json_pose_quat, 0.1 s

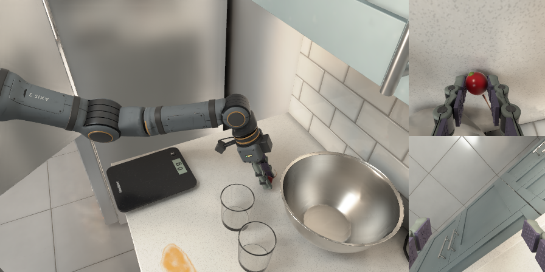R 642 -216 105, 0 0 -100, 0 100 0, 106. L 679 491 29, 42 4 -91, -10 100 -1, 26. Camera 752 -108 707, -29 68 -67, 93 38 -1
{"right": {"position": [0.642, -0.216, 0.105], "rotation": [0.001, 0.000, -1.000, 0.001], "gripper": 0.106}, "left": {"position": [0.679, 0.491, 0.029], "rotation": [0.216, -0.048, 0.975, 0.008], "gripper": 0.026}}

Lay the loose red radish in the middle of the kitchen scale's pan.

{"right": {"position": [0.641, -0.216, 0.105], "rotation": [0.001, 0.000, -1.000, 0.000]}, "left": {"position": [0.657, 0.492, 0.060], "rotation": [0.234, -0.124, 0.964, -0.003], "gripper": 0.022}}
